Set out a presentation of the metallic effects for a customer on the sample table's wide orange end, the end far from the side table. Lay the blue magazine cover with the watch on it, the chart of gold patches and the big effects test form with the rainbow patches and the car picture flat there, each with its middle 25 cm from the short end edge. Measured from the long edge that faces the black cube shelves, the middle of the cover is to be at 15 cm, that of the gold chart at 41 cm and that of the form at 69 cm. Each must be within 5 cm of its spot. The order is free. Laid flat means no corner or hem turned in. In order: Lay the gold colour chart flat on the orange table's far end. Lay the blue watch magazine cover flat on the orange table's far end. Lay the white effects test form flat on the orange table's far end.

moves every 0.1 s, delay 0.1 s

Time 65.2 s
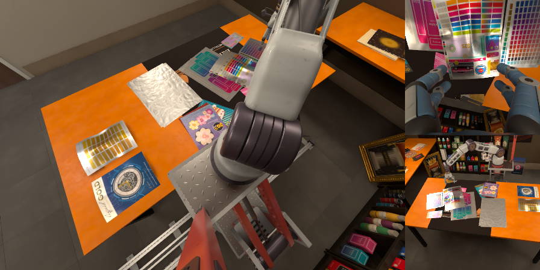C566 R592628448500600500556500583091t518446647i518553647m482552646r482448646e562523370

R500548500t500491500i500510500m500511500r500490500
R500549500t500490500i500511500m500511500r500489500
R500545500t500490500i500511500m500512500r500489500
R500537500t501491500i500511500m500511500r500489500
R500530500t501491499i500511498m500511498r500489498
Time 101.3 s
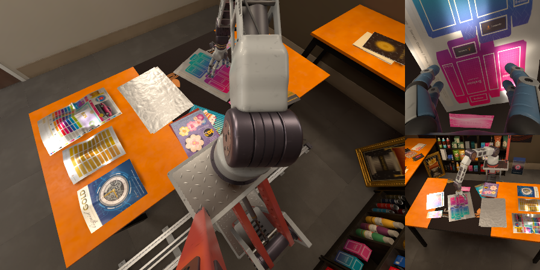C566 R522666448500600500574500568122t518431647i518569647m482569647r482431647e524536381

R477524528
R489531515
R497531505
R499524502
R500513500
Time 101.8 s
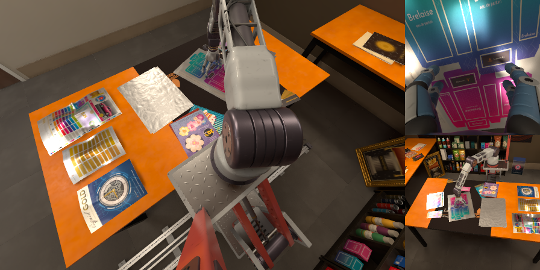C566 R516677456500600499573500569122t518431647i518569647m482569647r482431647e520552385

hold
hold
R497503496500502501500m500499500
R494503493500504501500
R491503490500506500500i500500499
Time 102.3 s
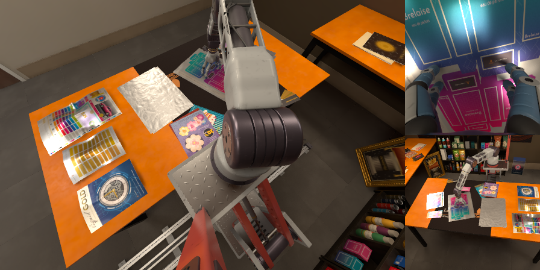C566 R515679455500600500574500567122t518431647i518569647m482570646r482432647e520553385

R490503488500507500500r500499499
R489503487500507500500m500498500
R488502487500508500500
R488502487500508500500i500500501
R489502487500508500500r500499500
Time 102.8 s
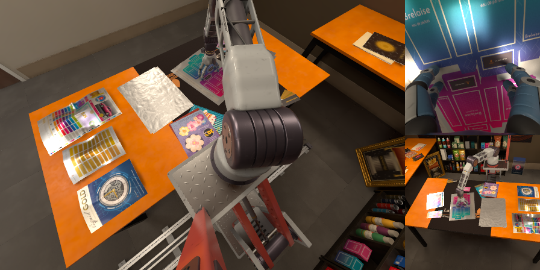C566 R510679450500600500581500558122t518431646i518569646m482570646r482431646e517549384

R491502489500507500500m500497501
R492502491499505500500
R495500494499503500500
R497499496m500498501
R499499498
